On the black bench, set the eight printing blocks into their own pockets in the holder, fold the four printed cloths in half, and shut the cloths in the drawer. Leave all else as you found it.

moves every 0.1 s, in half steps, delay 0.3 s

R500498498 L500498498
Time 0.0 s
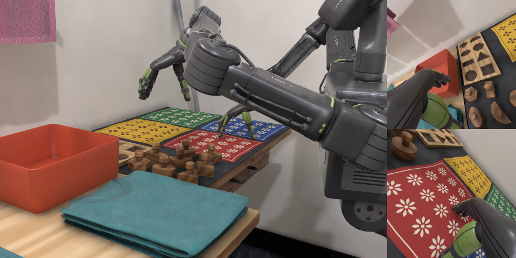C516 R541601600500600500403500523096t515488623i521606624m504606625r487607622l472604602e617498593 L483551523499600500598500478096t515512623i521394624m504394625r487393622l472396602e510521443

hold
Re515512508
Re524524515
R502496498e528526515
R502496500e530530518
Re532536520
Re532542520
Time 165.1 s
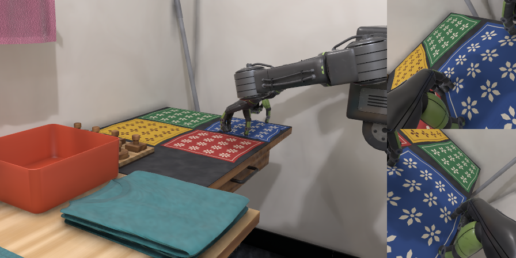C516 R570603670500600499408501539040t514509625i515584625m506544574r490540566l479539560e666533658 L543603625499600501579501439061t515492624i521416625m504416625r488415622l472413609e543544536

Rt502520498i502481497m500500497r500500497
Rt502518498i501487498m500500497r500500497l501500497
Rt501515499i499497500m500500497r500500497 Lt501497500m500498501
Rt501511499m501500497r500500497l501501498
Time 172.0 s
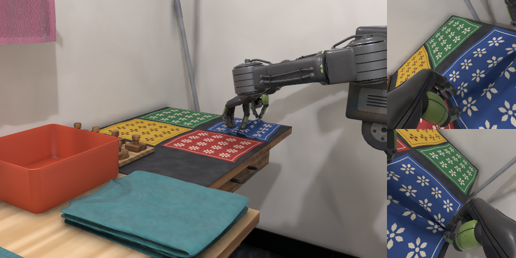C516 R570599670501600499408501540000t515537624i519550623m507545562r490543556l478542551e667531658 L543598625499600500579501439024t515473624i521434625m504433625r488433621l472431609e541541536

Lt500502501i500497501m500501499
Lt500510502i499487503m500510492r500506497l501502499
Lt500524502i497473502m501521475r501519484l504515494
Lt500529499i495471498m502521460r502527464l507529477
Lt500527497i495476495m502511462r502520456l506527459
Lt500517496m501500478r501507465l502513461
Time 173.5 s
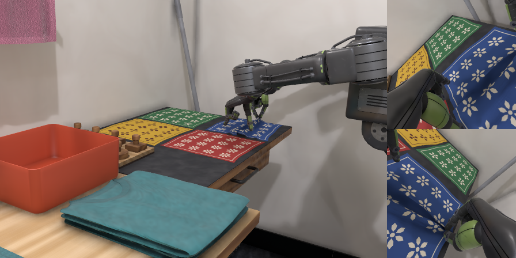C516 R570599670501600499408501540000t515537624i520550623m507545562r490543556l478542551e667531658 L543598625499600500579501439067t515510624i515399625m506456574r490460566l478461561e541541536

L502502496t500495500
L502502496t500496500i500505500
L500502496t500499500i500501500
L500502496t500499500
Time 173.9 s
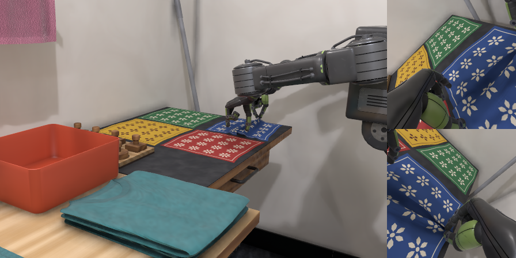C516 R570599670501600499408501540000t515537624i520550623m507545562r490543556l478542551e667531658 L543599625499600500579501439045t515494624i515412625m506456574r490460566l478461560e541541535

L500502496
hold
hold
hold
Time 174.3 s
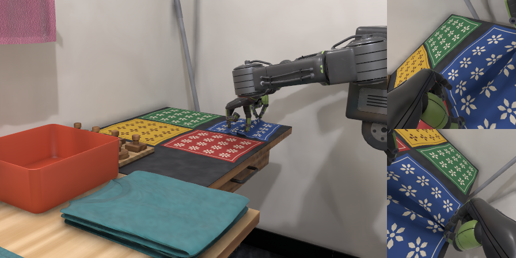C516 R570599670501600499408501540000t515537624i520550623m507545562r490543556l478542551e667531658 L544600625499600500579501439040t515491624i515416625m506456574r490460566l478461560e541542535

L502504498
L500512498
L500516498
L500518496
L502514496
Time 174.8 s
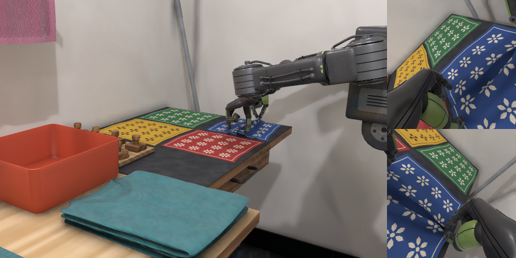C516 R570599670501600499408501540000t515537624i520550623m507545562r490543556l478542551e667531658 L544600624499600500579501439040t515491624i515416625m506456574r490460566l478461560e542542535

L500512496
hold
L500510496
L500508496
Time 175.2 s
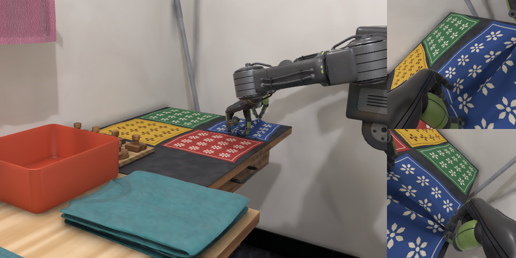C516 R570598670501600499408501540000t515537624i520550623m507545562r490543556l478542551e667531658 L544603625499600501579501439040t515491624i515416625m506456574r490460566l478461560e542543535

hold
L500506496t501499500
hold
hold
Li501499501
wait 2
Lt502499501
R500498498
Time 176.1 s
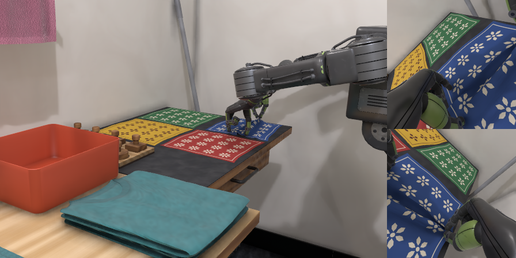C516 R570599670501600499408501540000t515537624i520550623m507545562r490543556l478542551e667531658 L544603625499600501579501439040t515491624i515416626m506456574r490460566l478461560e542543536

Lt501497501i501500500
Lt500496500i500503500
L502506496t500497500
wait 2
Lt501497500
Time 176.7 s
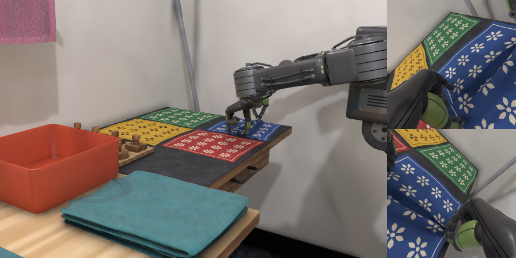C516 R570599670501600499408501540000t515537624i520550623m507545562r490543556l478542551e667531658 L544603625499600501579501439039t515491625i515416626m506456574r490460566l478461560e542543536

Li501499500
hold
Lt501496500
Li500499500
Lt501500500i500501500
Lt501495500i501505500m500500499r500500499l501500499
Lt501490499i501510499m500500497r500500497l501500497
hold
Lt501489499i501510499m500500497r500500497l501500497
Lt501488499i501509499m500500497r500500497l501499497
Lt501488499i500509499m500500497
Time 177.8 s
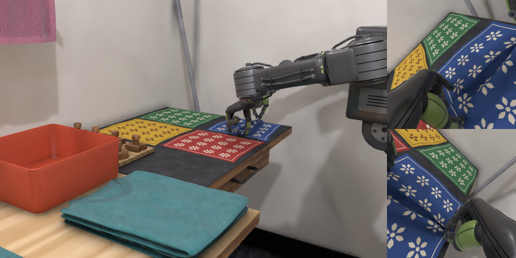C516 R570599670501600499408501540000t515537624i520550623m507545562r490543556l478542551e667531658 L544603625500600501579501439036t514489624i515419625m506456572r490460564l479461558e542543536

Lt501488499i500507500m500500497r500500497l500500498
Lt501488499i500505500m500500497l500500498
Lt502488499i501505500m500500497r500499497l500500498
L498506496t501490499i501506499m500500497l500499498
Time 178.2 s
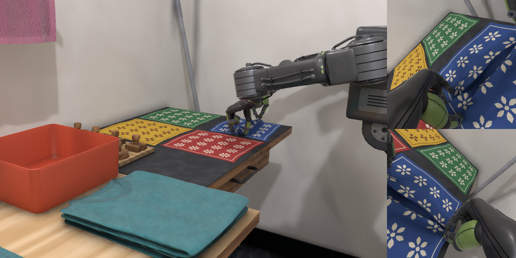C516 R570598670501600499408501540000t515537624i520550623m507545562r490543556l478542551e667531658 L544603625500600500579500439026t514484624i515429624m506456568r490460561l479460555e542543536

Lt501491499i501506499m500500497
Lt501492499i501507499m500499498r500499499l500499499
Lt501492499l500499499
Lt501492499i500504500r499499499
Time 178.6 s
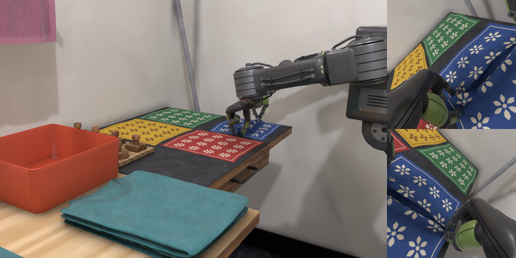C516 R570599670501600499408501540000t515537624i520550623m507545562r490543556l478542551e667531658 L544603625500600501579501439016t515476624i516433624m506456565r490459557l479460552e542543536

L496506498t501491499r499499499
Lt501490498i500504499r499499499l500499500
Lt501489498i500504499r500499499
Li500504499
hold
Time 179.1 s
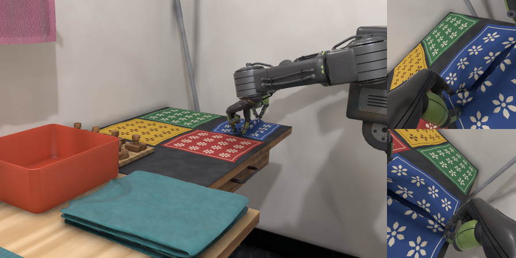C516 R570598670501600499408501540000t515537624i520550623m507545562r490543556l478542551e667531658 L544603625500600500579500439012t515474624i516439624m506455563r490458556l478459551e542543536

Lt501490498
L496504498i500502500
hold
L497504496t501492498i500502500
L497504496t501492499i500502500
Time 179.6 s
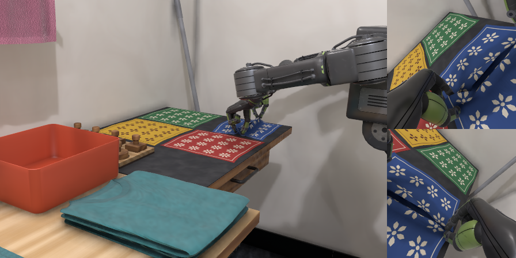C516 R570598670501600499408501540000t515537624i520550623m507545562r490543556l478542551e667531658 L544603625500600500579500439007t515471624i516442623m506455563r490457556l478458551e542543536

Lt501494499
L498506496t501494499i501503500
Lt501493498i501504499
hold
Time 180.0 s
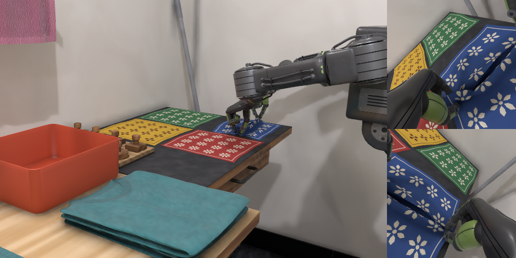C516 R570599670501600499408501540000t515537624i520550623m507545562r490543556l478542551e667531658 L544603625500600500579500439001t515465623i516444623m506455563r490457556l478458551e542543535

Lt501493498
hold
L496504498
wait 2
R500496498
Lt501489497i500507498
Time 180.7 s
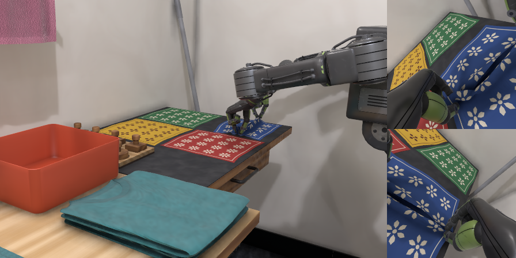C516 R570599670501600499408501540000t515537624i520550623m507545562r490543556l478542551e667531658 L544603625500600500579500439000t515464623i517446623m506455563r490457556l478458551e542543535

R500494498 L496500498t501487496i501508497
R500492498 L496498498t501486496i501508497
R500490498 L498494496i502509497
R500486496 L498490496
R500482496 L498486498t502486495i502510496
R500480498 L500480498i501511496
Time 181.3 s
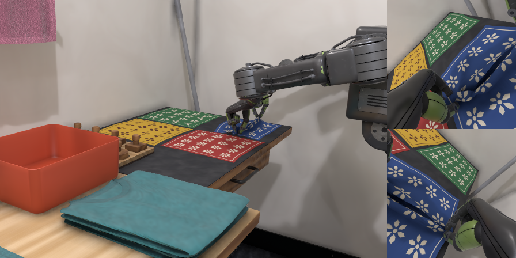C516 R570598670501600499408501540000t515537624i520550623m507545562r490543556l478542551e667531658 L544603625500600500579500439000t515463623i517447623m506455563r490457556l478458551e542543536

R498478500 L498476498
R496474500 L496474500
R494470499 L496472502500498500500t502485495i502511495
R494468499 L494468503
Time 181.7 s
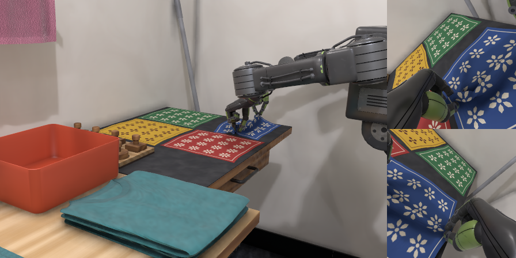C516 R570595670501600499408501540000t515537624i520550623m507545562r490543556l478542551e667530659 L544601625499600500579501439000t515462623i517446624m506455563r490457556l478458551e542542535

R494466501 L492466503
R492466503502500500500 L492468503
R490466503 L489468505
R488468503 L487468507
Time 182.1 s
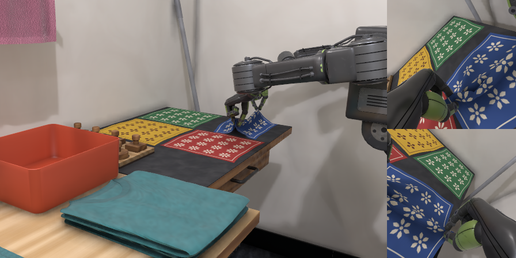C516 R569589670501600499408501540000t515537624i520550623m507545562r490543556l478542551e667528659 L542595625499600500580501440000t515462623i517446624m506455563r490457556l478458551e541539536

R487468505 L487468507
R487466507 L485468508
R485468506 L483470508
R485470506 L483470508
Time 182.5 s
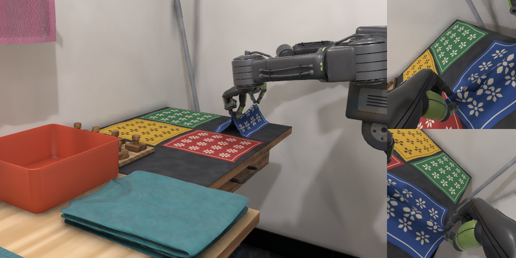C516 R566582671501600500408501540000t515537624i520550623m507545562r490543556l478542551e665526659 L540588627499600500580501440000t515461623i517446624m506455563r490457556l478458551e541535537

R485472506 L485472508
R487474507 L485476506
R488478503502500502500e486488500 L487480505
R492484501 L492484503
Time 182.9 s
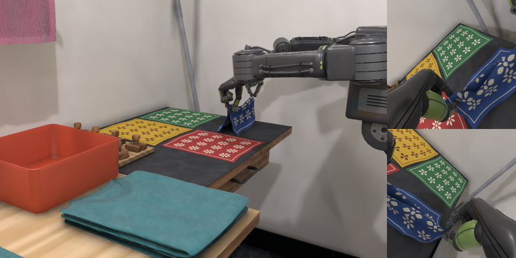C516 R563576673501600500408501540000t515537624i520550623m507545562r490543556l478542551e662524659 L536582629500600500580500440000t515461623i517446624m506455563r490457556l478458551e541531538

R494486501 L494486501
R496490502 L494490501
R498494500 L496494500
L500496498
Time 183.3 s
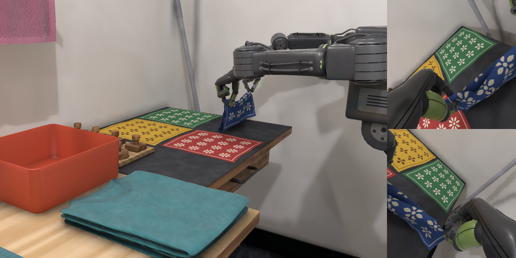C516 R560572675500600500408500540000t515537624i520550623m507545562r490543556l478542551e660522659 L534578631500600500580500440000t515461623i517446624m506455563r490457556l478458551e541529539

R500496496
hold
hold
hold
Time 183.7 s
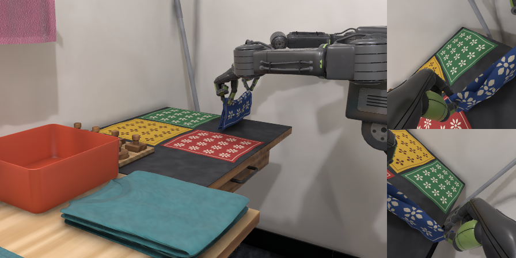C516 R560571675500600500408500540000t515537624i520550623m507545562r490543556l478542551e659522659 L533577631499600500580501440000t515461623i517446624m506455563r490457556l478458551e542528539

hold
R500498496 L500500496
hold
hold
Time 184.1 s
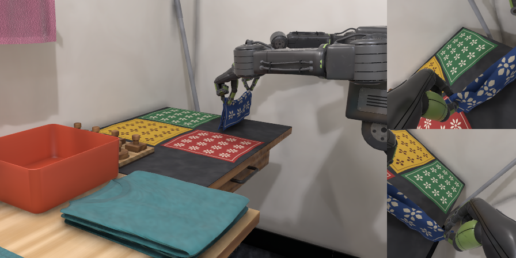C516 R560570675500600500408500540000t515537624i520550623m507545562r490543556l478542551e659522659 L533577631499600500580501440000t515461623i517446624m506455563r490457556l478458551e542528539

hold
hold
hold
hold
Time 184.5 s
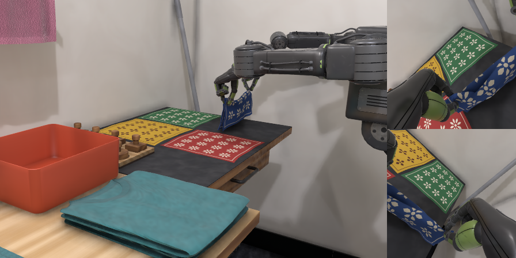C516 R560571675500600500408500540000t515537624i520550623m507545562r490543556l478542551e659522659 L533577631499600500580501440000t515461623i517446624m506455563r490457556l478458551e542529539

hold
hold
R505496495 L507498495
R511498491 L511498491
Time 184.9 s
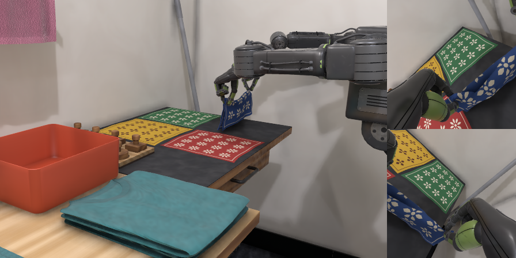C516 R560571675500600500408500540000t515537624i520550623m507545562r490543556l478542551e659522659 L533577631499600500580501440000t515461623i517446624m506455563r490457556l478458551e542529539

R518498488 L516500488
R522502485 L518502484
R526512483 L522508485
R526520483502500502500 L522516485502500502500
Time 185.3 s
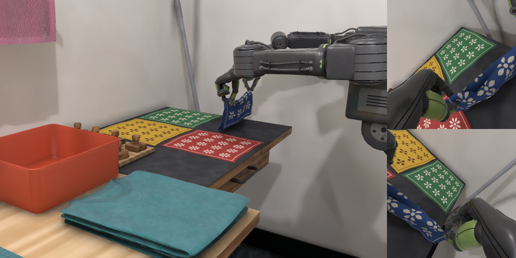C516 R561571674500600501408500540000t515537624i520550623m507545562r490543556l478542551e660522659 L534577631499600500580501440000t515461623i517446624m506455563r490457556l478458551e541529539

R526524483502500504500 L522520485
R526524481 L522520485502500502500e499520494
R526524481502500502500 L522520483502500504500
R524524483 L522520483
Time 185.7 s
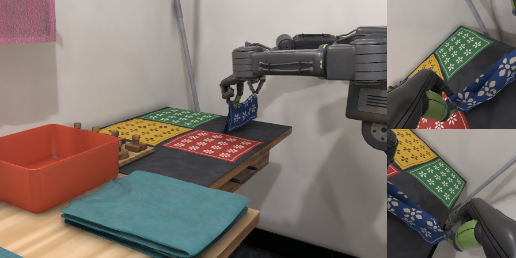C516 R566574672499600501408499540000t515537624i520550623m507545562r490543556l478542551e666523659 L538580628499600501580502440000t515461623i517446624m506455563r490457556l478458551e540530537

R526526483502500502500 L522520485502500502500
R526524483502500504500 L522522485502500502500
R526524483502500504500 L522520485502500504500
R526524483502500502500 L522520485
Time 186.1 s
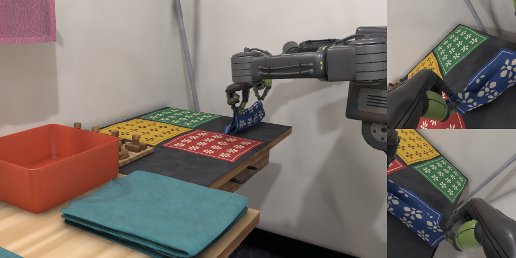C516 R572580668497600502408497540000t515537624i520550623m507545562r490543556l478542551e672525659 L543585625496600502580504440000t515461623i517446624m506455563r490457556l478458551e540533536

R526526483502500502500 L522520485502500502500
R526526483502500502500 L522520485504500502500
R526524483504500502500 L522520485502500504500
R526524483504500502500 L522520485502500504500
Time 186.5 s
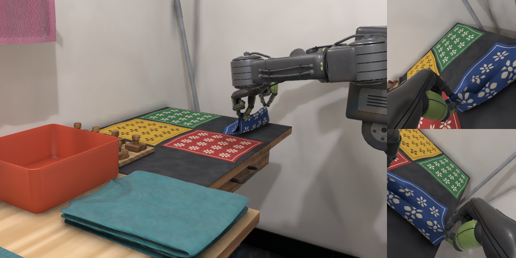C516 R577586665494600503408494540000t515537624i520550623m507545562r490543556l478542551e678527658 L548590622494600503580507440000t515461623i517446624m506455563r490457556l478458551e540536535

R524524483502500504500 L524520485502500502500
R526526483 L522522483502500502500
R526526483502500502500 L522520485502500502500
R526524483502500502500 L520520484502500502500
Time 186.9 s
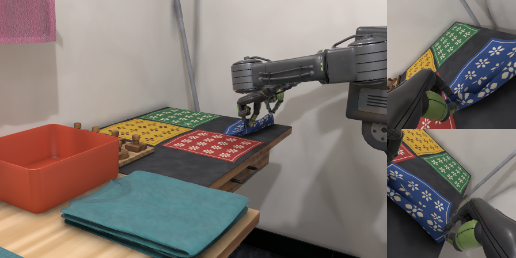C516 R583592662492600505409491539000t515537624i520550623m507545562r490543556l478542551e684529657 L552595620491600505579510440000t515461623i517446624m506455563r490457556l478458551e540539534

R522522483502498504500 L520518484502500502500
R520518486i499489495 L518514488502500502500
R516514488502500502500 L513512490502500502500
R511508493 L509508493
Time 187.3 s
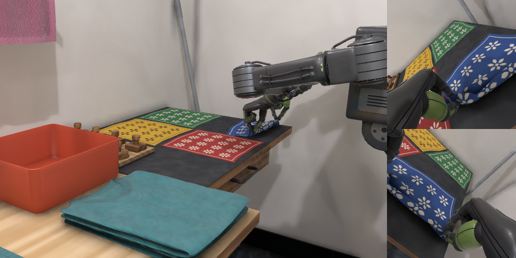C516 R588598659490599506409488539000t515537624i520550623m507545562r490543556l478542551e689530655 L557600617490599506579512440000t515461623i517446624m506455563r490457556l478458551e541543534

R507504495 L505504495
R502500496 L502500496i502512495
hold
hold
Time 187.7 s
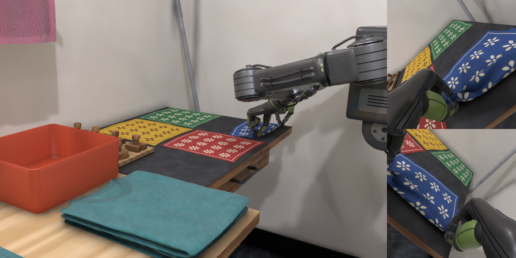C516 R592602657488599507409486539000t514537624i517550624m507545562r490543556l478542551e692531654 L560603615488599507579514440000t515461623i517446624m506455563r490457556l478458551e542545534

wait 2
Rt502506498i500498499m500500502r500499502l501500501
Rt502488501i499517502m499499507r500499503l501498505
Rt502476501i498529502m499499510r500498508l500499505
Rt501475501i499528502r500499505l501498507
Rt500485500i499516500m500500505
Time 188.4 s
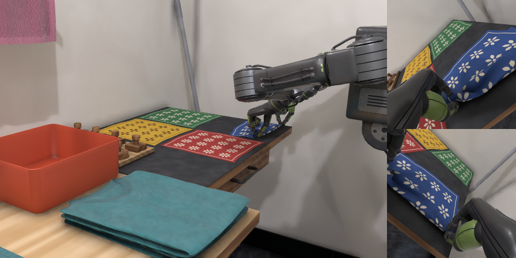C516 R592602657488599507409486539000t513537624i517551624m507545563r490543556l478542551e692531654 L560603615488599507579514440000t515461623i517446624m506455563r490457556l478458551e542545534

Rr500500502
Rr500500502l500500501
Rr500500502
Rr500500502
